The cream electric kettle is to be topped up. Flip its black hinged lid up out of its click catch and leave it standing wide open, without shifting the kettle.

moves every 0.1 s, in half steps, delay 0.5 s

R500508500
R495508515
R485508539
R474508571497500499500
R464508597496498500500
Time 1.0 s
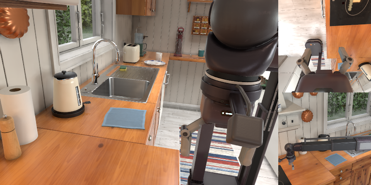C521 R533549308500600500402500518070e547501329

R455508614496498500500
R450508621496498500500
R448508622497498502500
R447508621497500502500
R446508619496500500500
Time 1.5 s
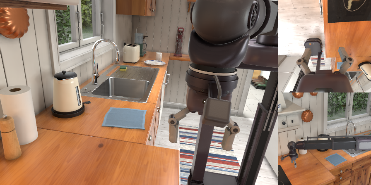C521 R529549319500600498402501518070e544501337

R444508620496498500500
R442508619497498502500
R441508617
R440508616497500502500
R439508614496498500500
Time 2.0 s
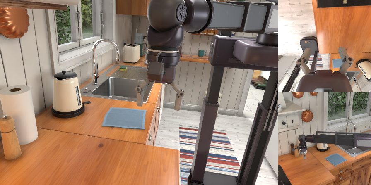C521 R514549352499600494401501517070e534501370

R437508615496498500500
R436508613
R434506614497500502500
R433506612497498502500
R432506611497498502500
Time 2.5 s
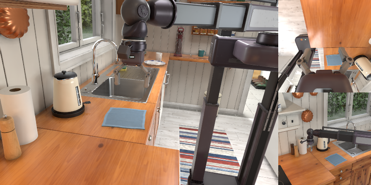C521 R498549385499599489401500515070e521501401

R429508610
R428508608497500499500
R426508607496500500500
R424506608497498502500
R426506607497498502500
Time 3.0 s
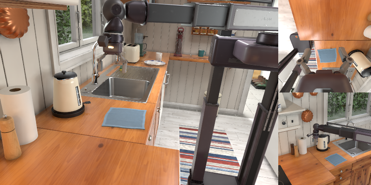C521 R480549416498599485401500513070e506501430

R425506606496500500500
R422508605496500500500
R419508604497498502500
R418508603498498501500
R417506601497498499500
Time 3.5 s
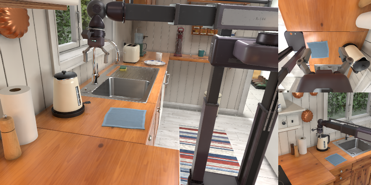C521 R460548447498598481401500512070e487501458

R417506601496500500500
R416506602497500502500
R415506600497498502500
R420506590
R432506574498500501500
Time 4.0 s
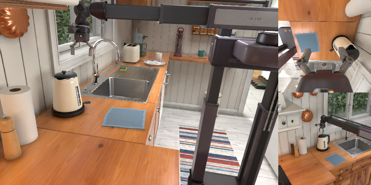C521 R438548476498597478401500511070e466501485

R449506555498500501500
R466506538498500501500
R481506520
hold
hold
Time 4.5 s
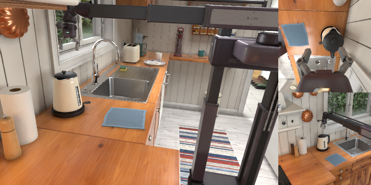C521 R415548502498597474401500510070e443501511

hold
R500512500
R500522500e498516501
R500538500e498530501
R500552500e499540498
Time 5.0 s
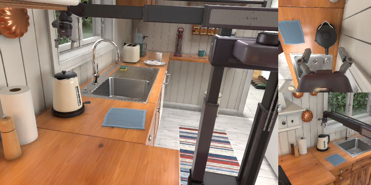C521 R408547509497596473401500510070e435501520

R500562500e498544497
R499564498e498544497
R499564498e499544498
R500562500e500544500
R500564500e500544500
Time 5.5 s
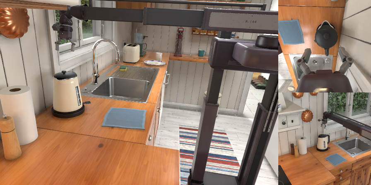C521 R408551509497596473401500510070e435505520

R500564500e500544500
R499562498e500544500
R500556500e499544503
R500546500e500538504
hold
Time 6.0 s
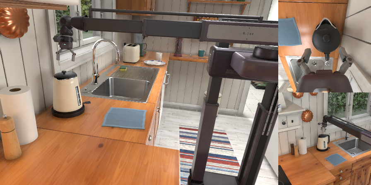C521 R408565509497596474401500510070e435517520

hold
hold
hold
hold
R496508489500496500500
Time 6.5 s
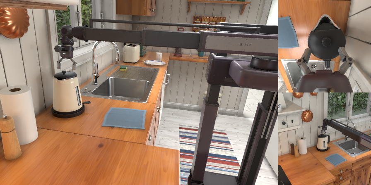C521 R408576509497596473401500510070e435529520

R493508481500490500478
R492508479500490500500
R494508485500494500500
R498508492
hold
R500508500500498500472
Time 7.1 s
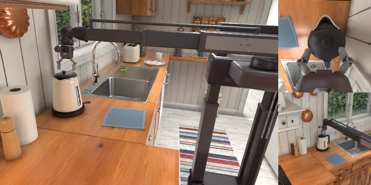C521 R408576509497596473400500509070e434530520

hold
hold
hold
hold
R502508499500502500494
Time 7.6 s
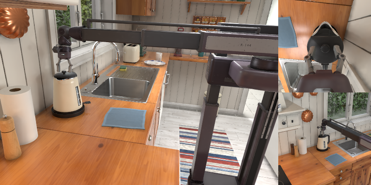C521 R407576505499596473400500504048e433530517

hold
R500506500496500500500
R501504502491500501500
R501500502486500499500
R502498503481500499500
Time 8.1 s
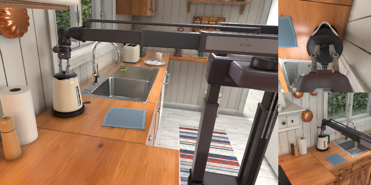C521 R407576505499596473400500503023e432530517

R501494506477500500500
R501488509472500500500
R502482515470500501500
R502480520470500501500
R501480525472500500500
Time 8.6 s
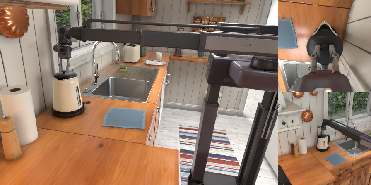C521 R407575506499594467400500503023e433530520

R502480531475500501500
R500482537478500501500
R501486541482500501500
R500492544487500501500
R500498544
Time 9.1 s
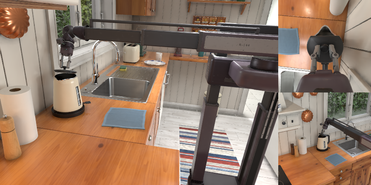C521 R407569509498582443400500503023e433530533

R499504538498502501500
R497508532
R498512524
R497512515502500499500
hold
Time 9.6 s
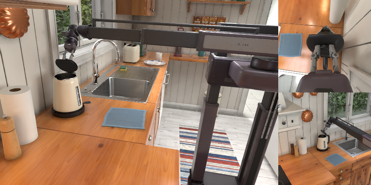C521 R408563519498569428400500503023e433530549

hold
hold
R499508498500500500500
hold
hold
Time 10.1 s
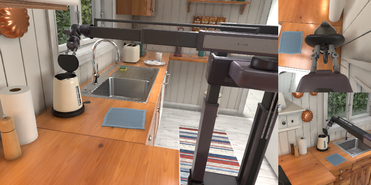C521 R408562527497568427400500503023e433530557

R499508498
R499508498500500500510
hold
hold
hold
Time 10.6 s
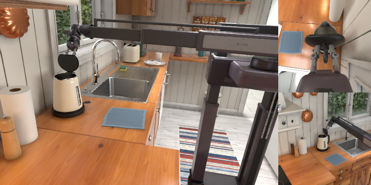C521 R408562528498568427400500503023e433530557

R503510505502500499537
R508512518503500501500
R523510528
R549508529
R571508524
R583508512
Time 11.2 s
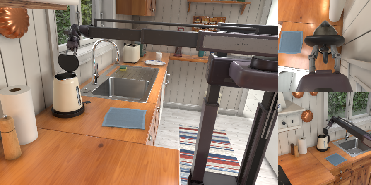C521 R408562527498568427400500503033e433530557

R583508503
R574508501
R560508500
R540508498
R521508497
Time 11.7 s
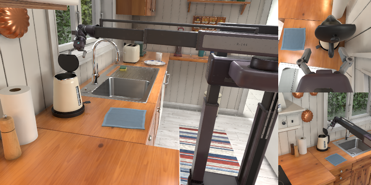C521 R417563534498569428400500503070e443530562

R508508498
hold
hold
hold
hold
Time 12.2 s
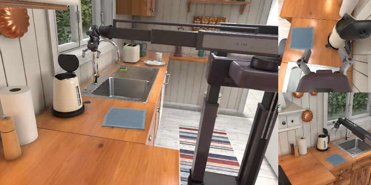C521 R435563534497569427400500503070e461530562

hold
hold
hold
hold
hold
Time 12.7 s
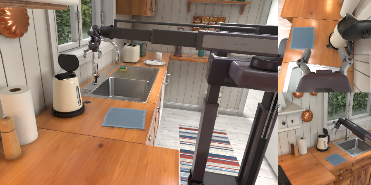C521 R437563534498569427400500503070e462530562

hold
hold
hold
hold
hold
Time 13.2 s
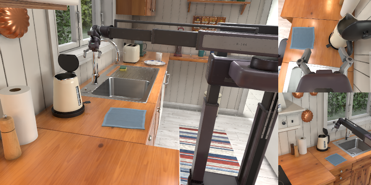C521 R437563534498569427400500503070e462530562

done
